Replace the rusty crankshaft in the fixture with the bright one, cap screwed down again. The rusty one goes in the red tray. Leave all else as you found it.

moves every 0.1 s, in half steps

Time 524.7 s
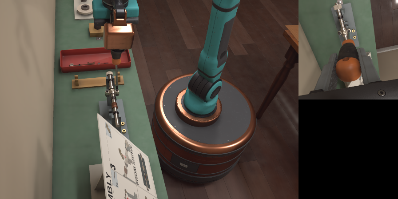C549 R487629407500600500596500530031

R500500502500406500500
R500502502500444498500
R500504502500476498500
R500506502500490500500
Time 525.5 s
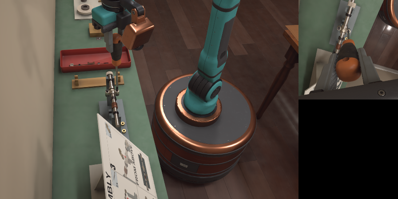C549 R487630407500600500573500569031

hold
R502500504500546500500
R504500504500590500500
R504500504500628500500
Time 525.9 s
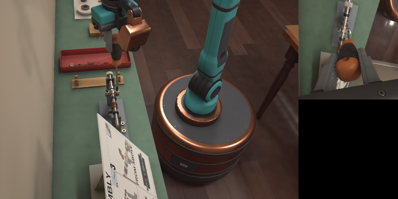C549 R487630407501600500585500552031

R506500504500636500500
R506500502500640500500
R506500502500640502500
R506500500502640502500
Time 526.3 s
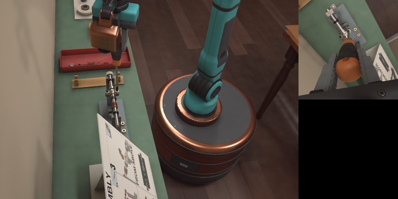C549 R487630407501600500597499474031

R506500500502638502500
R504500498500638502500
R504500500500638502500
R502500498500638500500
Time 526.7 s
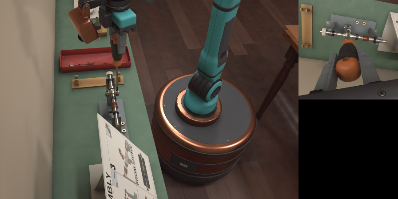C549 R488630406500600500547500412031

R500500498500638500500
R500500498502638500500
R500500498502638500500
R500500498502638502500
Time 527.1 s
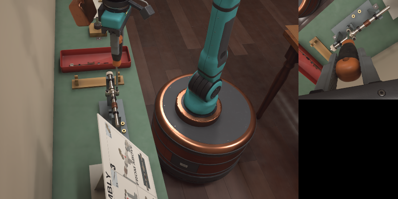C549 R488630406501600500468500405031

R498500500502616502500
R498500500502580500500
R498496502500542500500
R500490502
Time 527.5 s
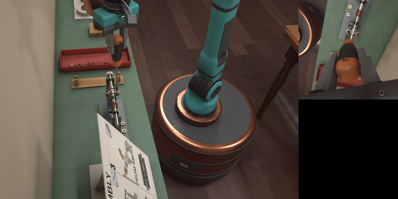C549 R488630405501600500423501436031

R502488504500478502500
R504488506500428502500
R504494506500386500500
R504496506500368500500
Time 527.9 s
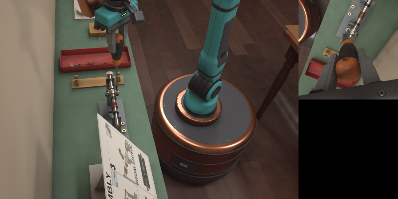C549 R488629405500600500447500415031

R502498506498364500500
R502496508498364500500
R502496508498362500500
R500496508500362500500
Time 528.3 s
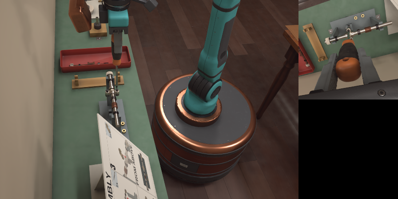C549 R488629406500600500524500403031

R500498506500362500500
R498498506500362500500
R498498506498362500500
R496496506498362498500
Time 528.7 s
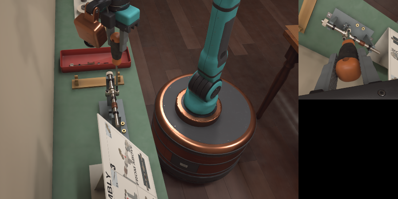C549 R488629407500600500587500451031

R498496504498364498500
R496496502500364500500
R498498500500362500500
R498498502500372500500
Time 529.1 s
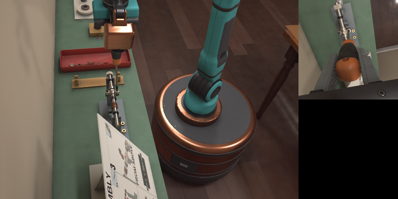C549 R487629407500600500596500530031

R498500502500406500500
R500502502500444500500
R500504502500476500500
R502506502
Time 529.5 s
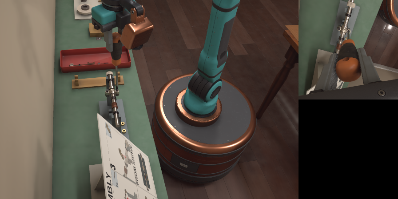C549 R486630407500600500575500567031

hold
hold
hold
R500498502
R502492502
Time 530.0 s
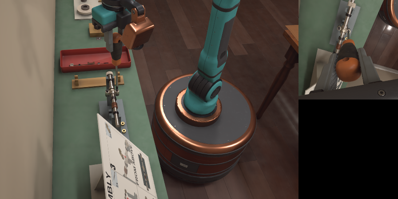C549 R487630407500600500573500568031

R502492502500500500500
hold
R502496502
R502500502
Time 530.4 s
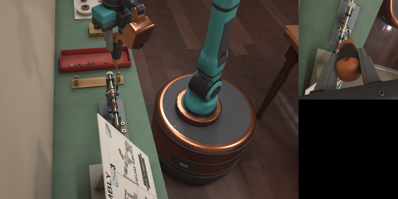C549 R487629407500600500573500568031

R502504502
R502506502500498500500
hold
R500502502
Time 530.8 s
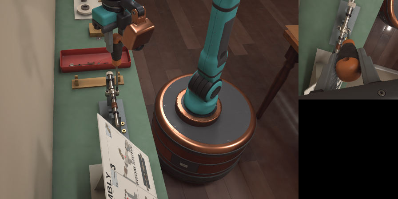C549 R487630407500600500573500569031

hold
hold
R502500504500546500500
R504500504500592500500
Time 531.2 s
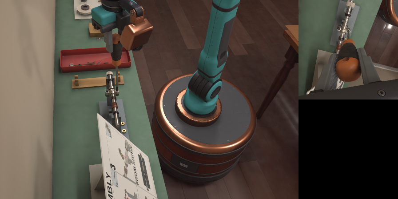C549 R487630407501600500580499560031

R506500504500628500500
R506500504500636500500
R506500502500638500500
R506500502500640500500
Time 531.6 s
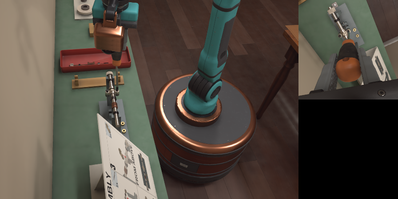C549 R487630407501600500599499485031

R506500500500640500500
R506500500502638502500
R504500498502638502500
R502500498502638500500
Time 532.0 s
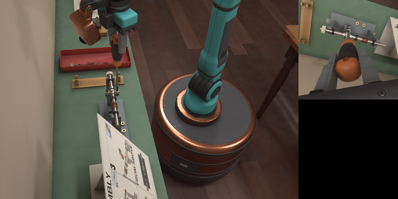C549 R488630406500600500556500417031

R502500498500638500500
R502500498500638500500
R502500498502638502500
R500500498502638500500
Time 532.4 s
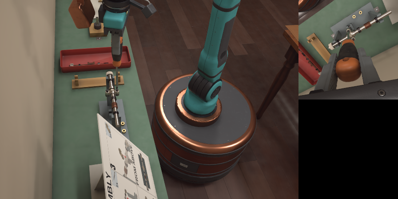C549 R488631406500600500478500402031

R498500498502638500500
R498500500500616500500
R500500502500580500500
R500496502500542500500
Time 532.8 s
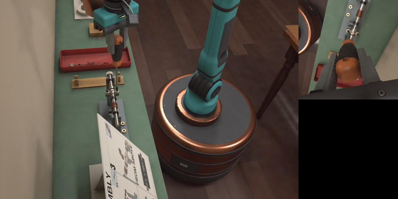C549 R488631405500600500425500434031

R500492502
R502488502500476500500
R504490504500428500500
R504492506500386500500
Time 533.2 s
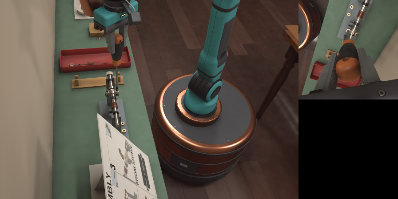C549 R488630405501600500439500421031

R504496508500368500500
R502496508498364502500
R502496508498364500500
R502496508498364500500
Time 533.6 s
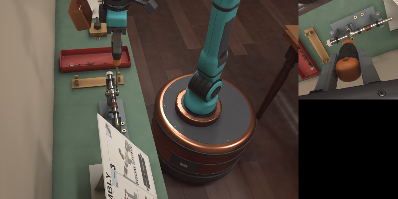C549 R488629406500600500514500401031

R500498506500362500500
R500498506498362500500
R498496506498362500500
R498496506498364500500
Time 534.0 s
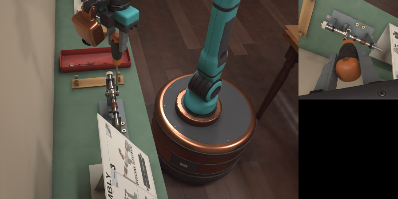C549 R488629407500600500582500443031

R496496504500364500500
R498498504500362500500
R498498502500362500500
R498498502500362498500
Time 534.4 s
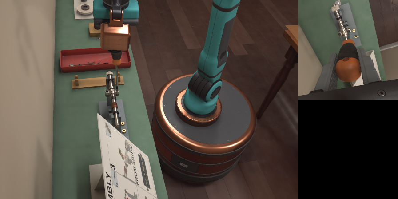C549 R487629407500600500598500520031

R498496502500374498500
R498498502500406498500
R498502502500444500500
R500506502500474500500
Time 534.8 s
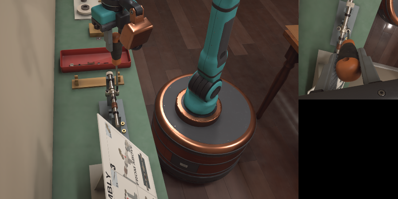C549 R486630407500600500575499567031

R502506502
R502504502
hold
hold
